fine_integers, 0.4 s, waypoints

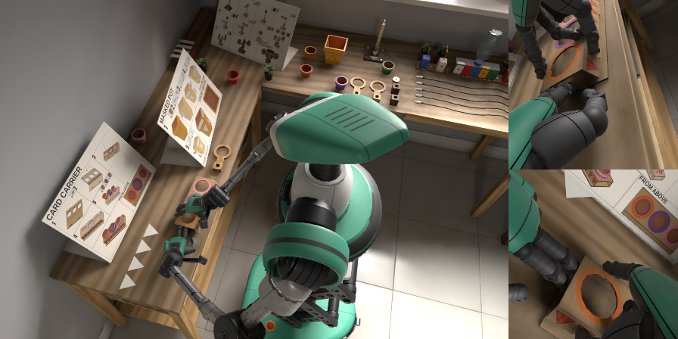R 416 -55 787, -6 -1 -100, 100 -7 -6, 82, tips 20 36 122, 25 131 109, 4 135 117, -11 38 106, -21 39 60. L 437 76 743, 3 -3 -100, -30 95 -4, 47, tips 52 -87 76, 25 -143 98, 3 -156 99, -10 -38 59, -21 -38 55. Base. Camera 45 567 2153, 13 -54 -83, -97 -23 0
41569,-5512,78674,-22680,-21243,797,8172,2001,3634,12202,2502,13144,10941,385,13467,11691,-1068,3818,10613,-2093,3899,5952,43663,7604,74293,-4744,30793,-525,4742,5173,-8688,7584,2522,-14290,9786,316,-15570,9879,-989,-3787,5852,-2067,-3776,5453,0,0,0

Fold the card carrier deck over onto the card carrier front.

41839,-5665,78425,-22675,-21175,869,6594,1986,4432,11899,2201,11644,11941,383,12298,12247,-1066,3832,10622,-2088,3898,5957,43327,8241,72842,-4784,31038,726,3252,5179,-8679,7587,2569,-12866,11111,464,-14203,11249,-1009,-3765,5864,-2014,-3716,5446,9,-2,0
